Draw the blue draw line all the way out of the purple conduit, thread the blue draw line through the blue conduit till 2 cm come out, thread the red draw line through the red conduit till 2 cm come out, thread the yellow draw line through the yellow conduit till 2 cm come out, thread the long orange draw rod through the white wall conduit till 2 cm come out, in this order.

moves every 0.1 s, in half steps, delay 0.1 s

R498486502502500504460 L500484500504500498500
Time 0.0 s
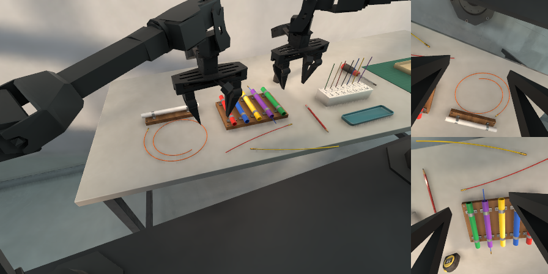C544 R558580382501600499405501469066 L500573339499600499405499470066

R498498504 L496484502506506498500
R497516512502502502500 L490486503512514497500
R494546523500506502500 L483500507518530497500
R493576533500510502500 L473512514526546498500
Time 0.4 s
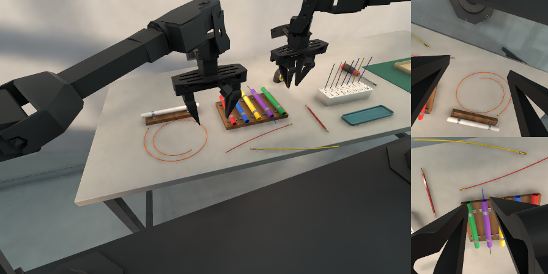C544 R558583383501600499405501469026 L499575340498600501403498477066

R491600543500512502500 L465526519530558498500
R488614547500514504500 L460538521534566497500
R486618547500514504500 L458546524536568495500
R488616545500514504500 L458550524535570491500
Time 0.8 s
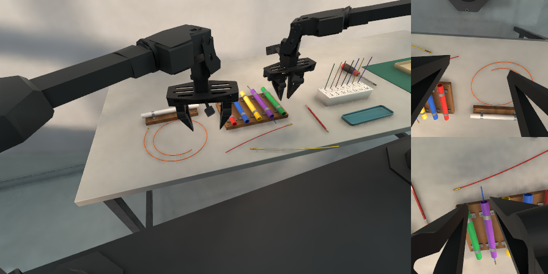C544 R556598388500600499403500475026 L494583342500599514400499508066

R491600539500512502500 L458552526535570489500
R494576529500508502500 L458552526533570487500
R496546520500506502500 L458552526531568485500
L456552522529568484500
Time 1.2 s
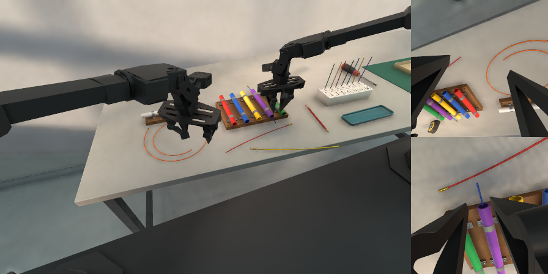C544 R555615395500600499402500480026 L487597346515595528416497554066

L453556520527566482500
R498498502 L451564518521562482500
L457558516515550483500
L467550513509534485500
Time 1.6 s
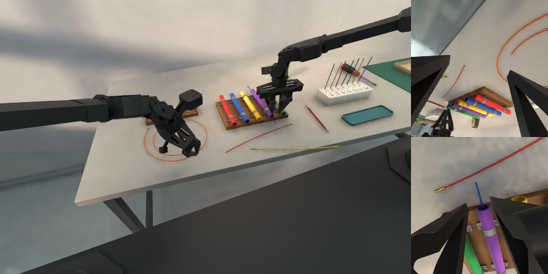C544 R555616395500600499402500481026 L480607348531590529441494581066

L481534510505518490500
hold
hold
hold
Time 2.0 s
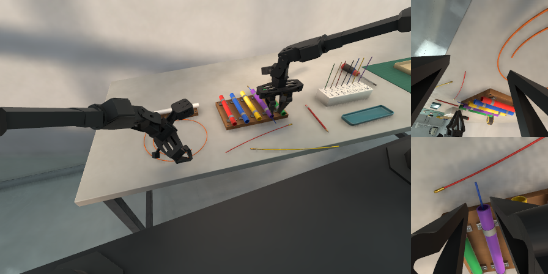C544 R555616395500600499402500481026 L476613350539588527452494587066

R498496502
R498506500
R498520500502500502500
R500536498
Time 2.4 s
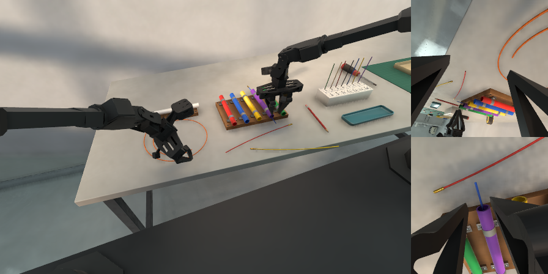C544 R555617395500600499402500481026 L477613350539588527451495587066

R498544496
R498540496
R496528498 L500496502502500498500
hold
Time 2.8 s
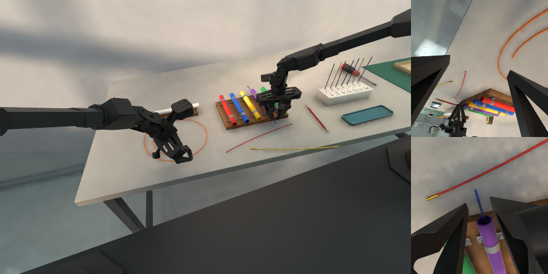C544 R555625394500600499402499481026 L477613349539588527451495587066

hold
R498498500
R498496500502500502474
hold
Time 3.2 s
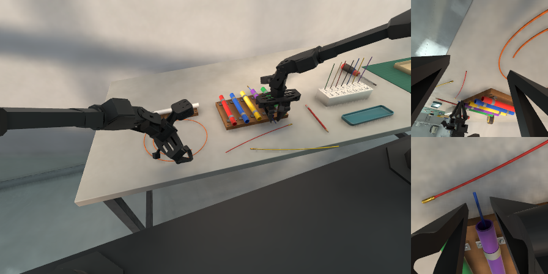C544 R555626395500600499402499481025 L477613349540588527452495587066

hold
hold
hold
hold
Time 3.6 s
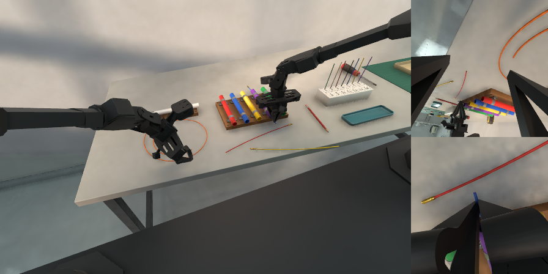C544 R555626395500600499402499481001 L477613349540588527452495587066

hold
hold
hold
hold
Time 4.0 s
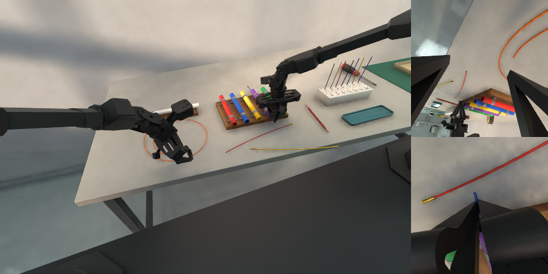C544 R555626395500600499402499481001 L477613349540588527452495587066

hold
R496482496506500505500
R495472492515500507500
R497470482525500510500
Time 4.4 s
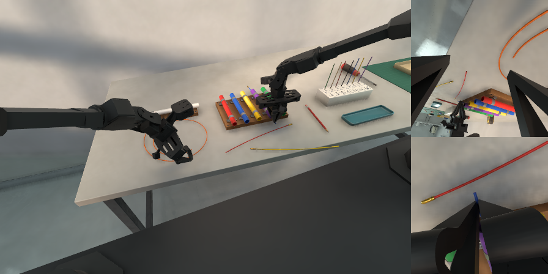C544 R555626394499600500402499481001 L477613349540588527452495587066

R498472472531500512500
R497472464535498513500
R499474460535498511500
R500474456527496510500
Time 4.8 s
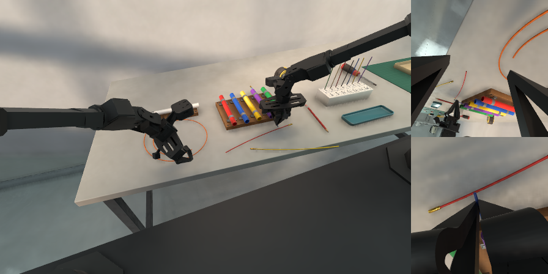C544 R556626389496598517402499483001 L477613349540588527452495587066

R502476452519496508500
R507476441508496505500
R512474427500498504500
R514470407494498502500
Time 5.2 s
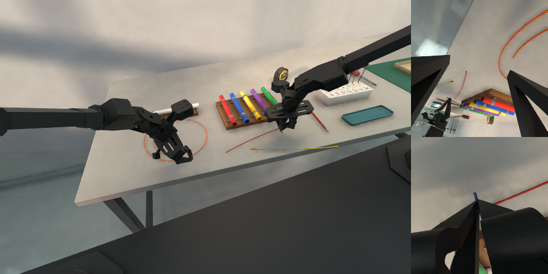C544 R558625381495597523402500482001 L477613349540588527452495587066

R517466392488498501500
R518464382486500501500
R520464380484500501500
R522464378484500501500
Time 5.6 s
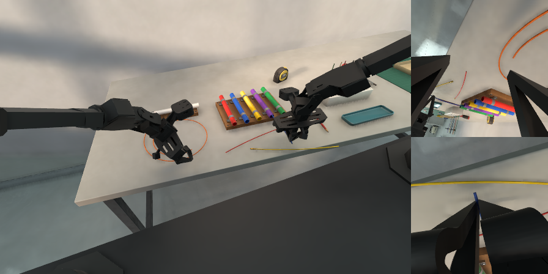C544 R562622361497599515402500481001 L477613349540588527452495587066

R522466380482500499500
R524466380482500499500
R524468382484500499500
R524472380486500501500
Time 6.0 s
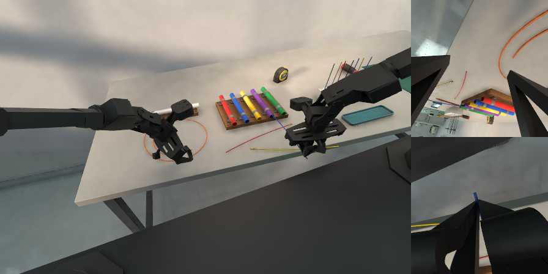C544 R565620344499600506402500481001 L477613349540588527452495587066

R518476378488498501500
R501478390
R478478405
R448480428498500504500
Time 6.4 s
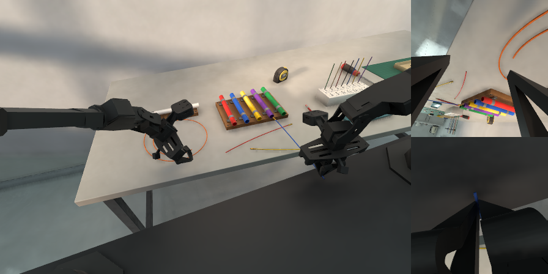C544 R568617324501600500402501481001 L477613349540588527452495587066

R421482446
R407488461
R401490472
R407490488
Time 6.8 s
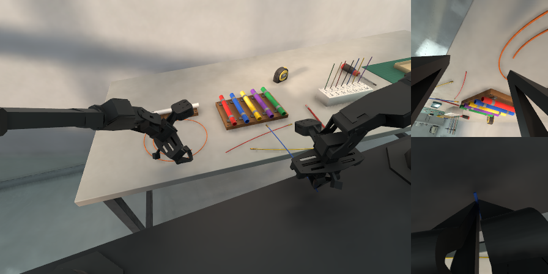C544 R558616317500600500402500481001 L477613349540588527452495587066

R420490503
R439488511
R455488518498500504500
R471488512
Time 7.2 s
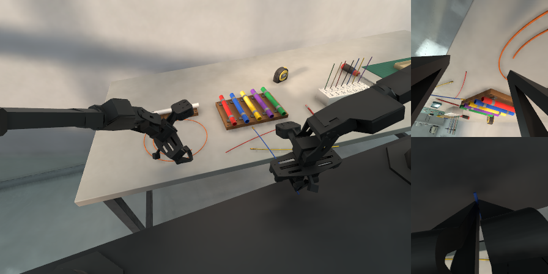C544 R547616317500600500402501481001 L477613349540588527452495587066

R480488506
hold
hold
hold
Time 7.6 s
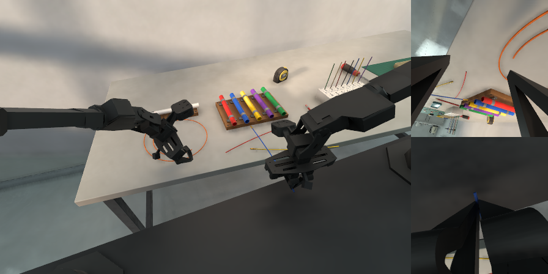C544 R545616318500600500402500481001 L477613349540588527452495587066

R488488505
R487488513
R484488523
R483488534
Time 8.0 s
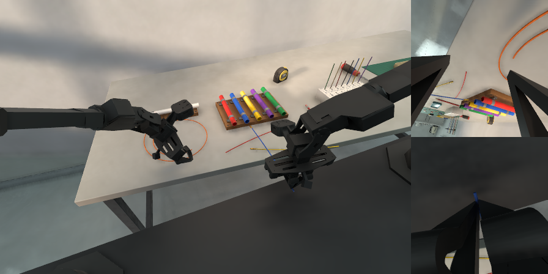C544 R545616319500600500402500480001 L477613349540588527452495587066

R481488538
R481488540
R480490546
R478492554
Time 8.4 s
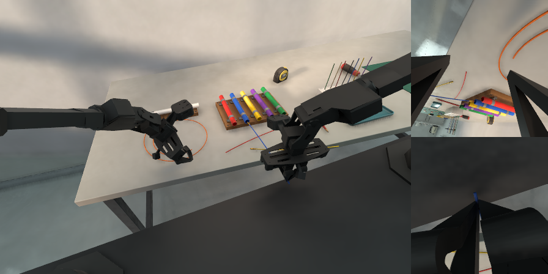C544 R544616326500600500402500480001 L477613349540588527452495587066

R474496574
R471500593
R469502607
R467504615
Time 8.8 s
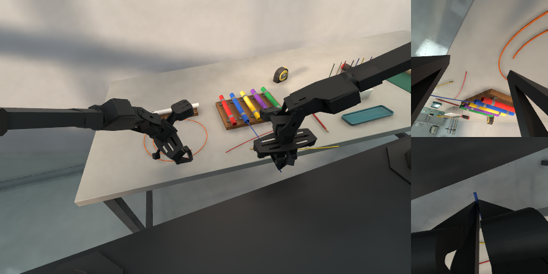C544 R541618336500600500402500480001 L477613349540588527452495587066

R467506617
R467508617
R467508617
R467506615502500506500
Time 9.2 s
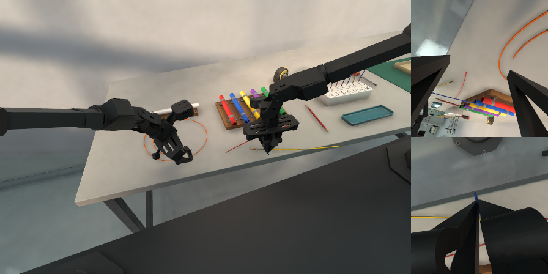C544 R537621357500600499402500480001 L477613349540588527452495587066

R467506615
R467506613
R469502609
R474498598
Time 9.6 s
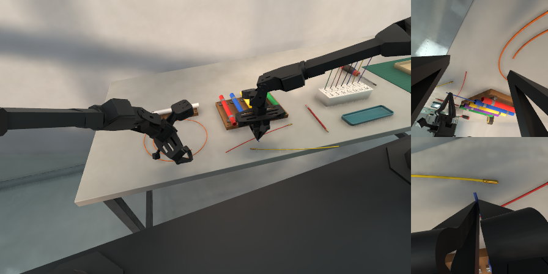C544 R534624373500600500402500479001 L477613349540588527452495587066

R478492574
R482488550
R484486527
hold
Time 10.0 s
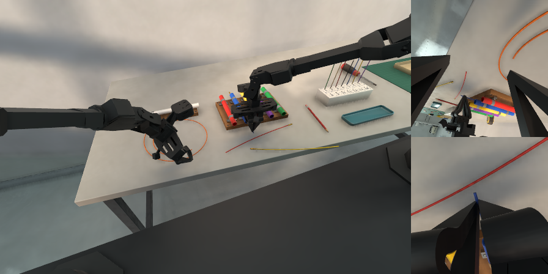C544 R532625384500600500402500480001 L477614349540588527451495587066

hold
hold
hold
R490486505502500504521
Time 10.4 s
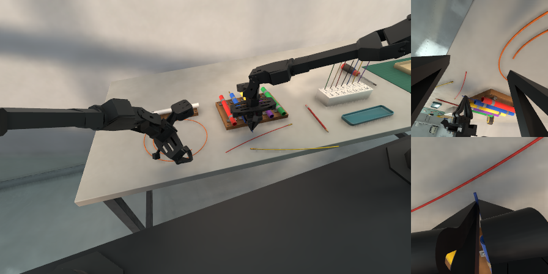C544 R532625384500600500402500480001 L477614349540588527451495587066

hold
hold
hold
hold
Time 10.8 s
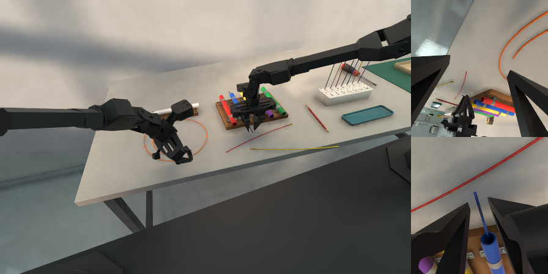C544 R532625384500600500402500480022 L477614349540588527451495587066

hold
hold
hold
hold
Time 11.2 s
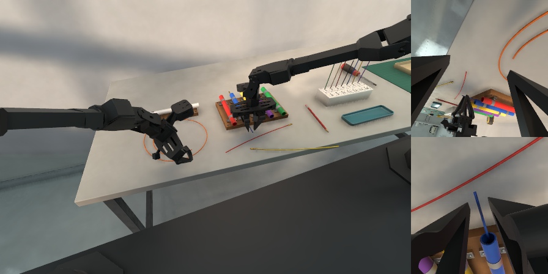C544 R532625384500600500402500480022 L477614349540588527451495587066

hold
hold
hold
hold
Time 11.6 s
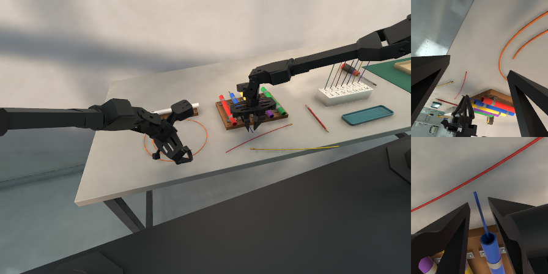C544 R532625384500600500402500480022 L477614349540588527451495587066

hold
hold
hold
hold
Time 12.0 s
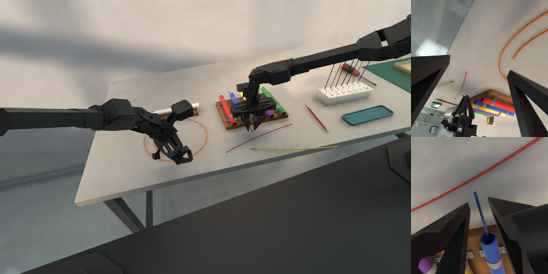C544 R532625384500600500402500480022 L477614349540588527451495587066

hold
hold
hold
hold
